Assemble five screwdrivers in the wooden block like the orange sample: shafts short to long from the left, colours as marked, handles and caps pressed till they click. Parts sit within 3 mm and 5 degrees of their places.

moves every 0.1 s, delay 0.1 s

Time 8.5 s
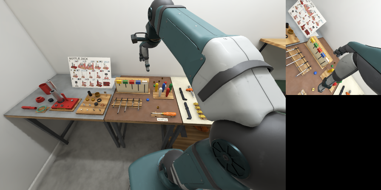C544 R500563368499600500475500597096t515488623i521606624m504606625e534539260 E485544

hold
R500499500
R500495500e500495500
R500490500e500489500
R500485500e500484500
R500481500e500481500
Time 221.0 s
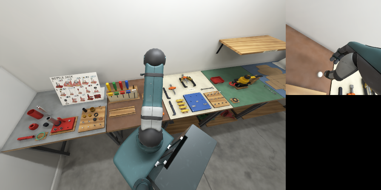C552 R515682440500600500508500600034t515522624i521571625m504571625e511568348 E454552

R516547507500502500500
R510546504501501500500
R506537502501501500500
R503526500
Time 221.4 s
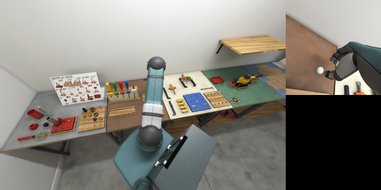C552 R523702443500600499513501599034t515522624i521571625m504571625e515583357 E454552

R501513500
R500504499
R500500500
hold
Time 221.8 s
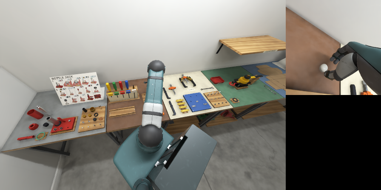C552 R523709443500600500513500599034t515522624i521571625m504571625e516588359 E454552

R500501500
R498509501
R495517502500499500500
R496520501
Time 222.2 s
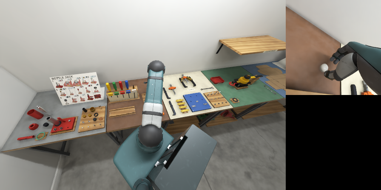C552 R523712444500600500513500599034t515522624i521571625m504571625e516591361 E454552

R499517500
R500509500
hold
hold
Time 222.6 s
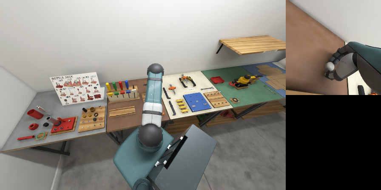C552 R522718444500600500512500599034t515522624i521571625m504571625e516595362 E454552

Rt500505500i500495500m500495500
hold
Ri500495500m500495500
Rt500504500i500494500m500495500
Rt500504500i500494500m500495500
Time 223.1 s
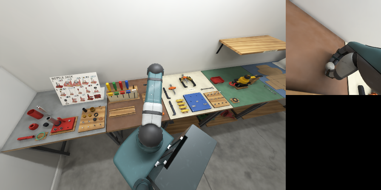C552 R522718444500600500512500599025t516526624i521567626m504567625e516595362 E454552

Rt500499500i500499500m500495500
Rm500495500
Rt500505499i500496499m500499500
Rt500511498i500493498m500500499
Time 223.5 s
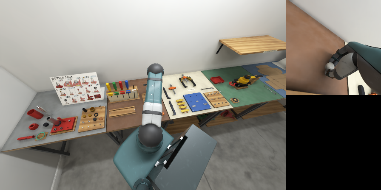C552 R522718444500600500512500599023t515525625i521564626m504562626e516595362 E454552

Rt500508499i500495499
Rt500507499i500495499
Rt501507498m500498499
hold
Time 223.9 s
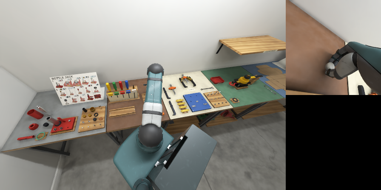C552 R522718444500600500512500599021t515527625i521563626m504563625e516595362 E454552

hold
R500489499i499494498
R499476496
R497467486t501508498
R494465475
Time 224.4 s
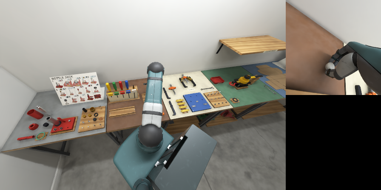C552 R522713443500600500512500599021t515527624i521563626m504563625e516590360 E454552

R492465468500499500500
R492467465t501509498i500493498
R492468463t501510498m501498499
R491469463499499500500
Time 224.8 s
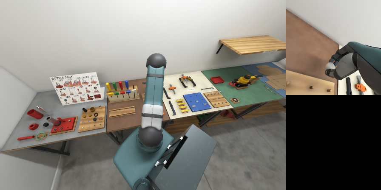C552 R519698430500600501512499599020t515527624i521563626m504563625e514573351 E454552

R491470463
R491472462499499500500
R491474462499499500500
R492478465499499500500
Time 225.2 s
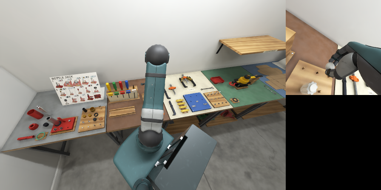C552 R515684414500600501510499599020t515528624i521563626m504563625e511557338 E454552

R494487472
R495496480
R497501490
hold
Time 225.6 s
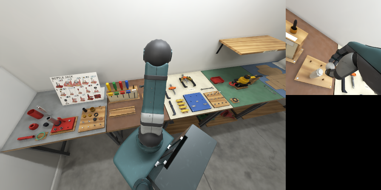C552 R513678401500600500509500600020t515528624i521563626m504563625e510550328 E454552

hold
hold
R500512501
R500524502
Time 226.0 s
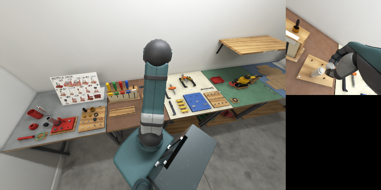C552 R512681400500600500509500600020t515528624i521563626m504563625e510551330 E454552

R500526502t502509498
R500521501
R500516499
R500512499
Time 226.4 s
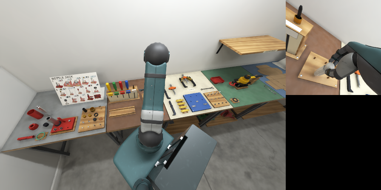C552 R512689401500600500509500600020t516527624i521563626m504563625e510556336 E454552

R500506500
hold
hold
Rt501507499i499495499m500498500
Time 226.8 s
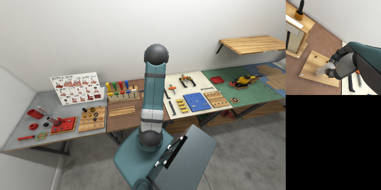C552 R512692401500600500509500600020t516527624i521563626m504563625e511558339 E454552

Rt500502500i500498500m500499500
Rt500499500i500501500m500501500
Rt500497500i500503500m500503500
Rt500496500i500505500m500505500
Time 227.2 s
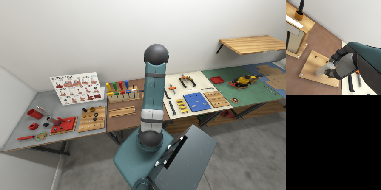C552 R512692401500600500509500600023t516526625i521564626m504563625e511558338 E454552

hold
Rt500499500i500504500m500504500
hold
hold
hold
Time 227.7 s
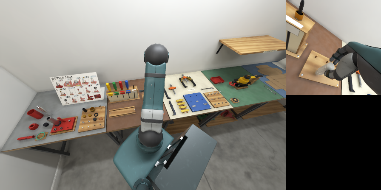C552 R512692401500600500509500600031t515523625i521570626m504569625e511558338 E454552

R500502500
R499509500
R499516500
R500519499
R500516499
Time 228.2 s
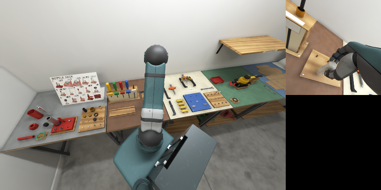C552 R512695401500600500509500600032t516523625i521570626m504569625e511560341 E454552

R500509500
hold
hold
Rt500507500i500493500m500495500
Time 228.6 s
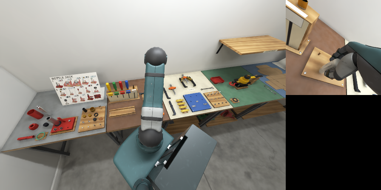C552 R512700400500600500509500600032t516523625i521570626m504569625e511564344 E454552

hold
Rt500507500i500493500m500495500
Rt500501500i500497499m500495500
Rt500507498i500494498m500498499
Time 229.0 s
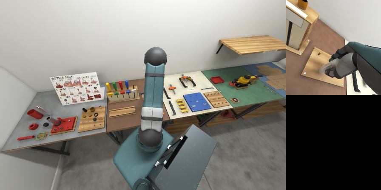C552 R512700400500600500509500600022t516528625i521565626m504565626e511564344 E454552

Rt501517495i499488496m500496498
Rt502527490i499484494m500494496
Rt503527490i499482494m500492497
Rm500491497
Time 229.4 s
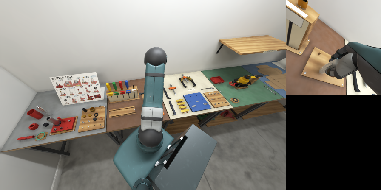C552 R512700400500600500509500600019t515530624i522563625m504565625e511564344 E454552

hold
hold
Ri498482493
hold
R500497499
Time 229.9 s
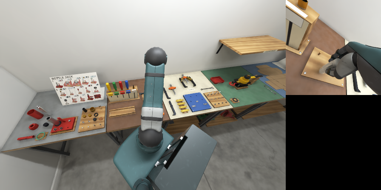C552 R512700400500600500509500600019t515530624i522563626m504564625e511564344 E454552

R500486499
R499472500500499500500
R495460501500498500500
R490452503500497500500
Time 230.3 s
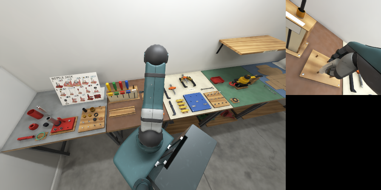C552 R512692400500600500508500600019t515530624i522563626m504564625e511559340 E454552

R482451505500496500500
R475454508500494500500
R468459510500493500500
R464462511499492500500
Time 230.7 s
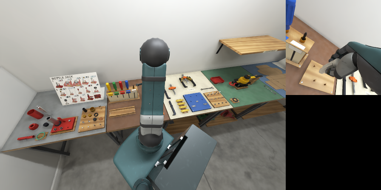C552 R503671403500600501501499600019t515530624i522563626m504564625e507547325 E454552

R461465511499491500500
R458467511500491500500
R458470512500492501500
R459474512500492501500
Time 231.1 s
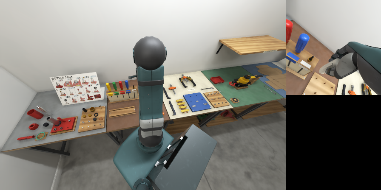C552 R486656408500600500487500599019t515530624i522563626m504564625e502543317 E454552

R466484509500493500500
R476495506500495500500
R487500503
hold
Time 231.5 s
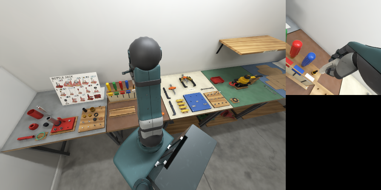C552 R474650412500600500479501598019t515530624i522563626m504564625e498543316 E454552

hold
hold
R499508500
R499516500
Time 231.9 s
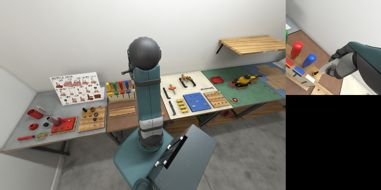C552 R474650412500600500479500598019t515530624i522563626m504564625e498543317 E454552

R499516500
R499511500
R500505500
hold
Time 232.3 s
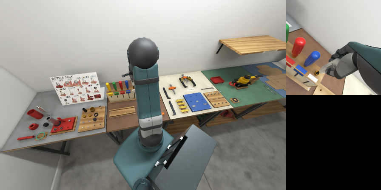C552 R473657412500600500479500598019t515530624i522563626m504564625e497545320 E454552

hold
hold
R500511500
R500522500
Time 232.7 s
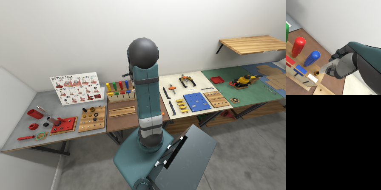C552 R473657412500600500479500598019t515530624i522563626m504564625e497545320 E454552

R500523500
R500516500t503520494i498486495m501493497
R500508499t501507498i499495499m500497499
Rt500499500i500501500m500501500
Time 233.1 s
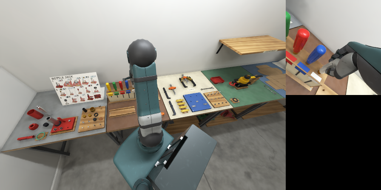C552 R473665412500600500479500598019t515529624i521563626m504564625e496549326 E454552

R500501500t500497500i501503500m500503500
R500501500500500500500t500496500i501505500m500505500
Rt500494500i500508500m500508500
Rt500496500i499506500m500504500
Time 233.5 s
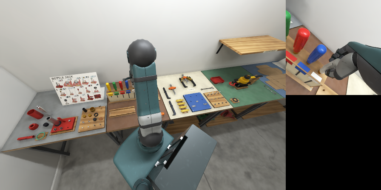C552 R473666412500600500479500598029t515524624i522568626m504570625e496549326 E454552

Ri499503500
hold
Ri500499500
hold
